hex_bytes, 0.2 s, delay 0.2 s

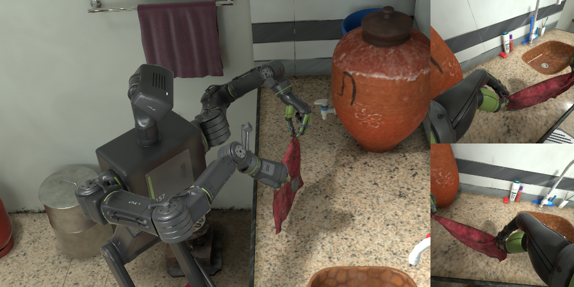R 66 1293 1398, 14 88 45, 95 1 -31, 0, tips 15 39 125, 23 46 124, 7 52 126, -10 43 56, -22 42 51. L 141 1292 1611, -17 88 -44, -95 -2 33, 0, tips 15 -38 124, 24 -52 126, 7 -53 125, -10 -41 65, -21 -39 59. Camera 2413, -6 63 77, 100 10 0

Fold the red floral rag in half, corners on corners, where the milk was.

800800800800800800FFF800800800800800800800800800800800800800800800800800800800800800FFF800800800800800800800800800800800800800800800
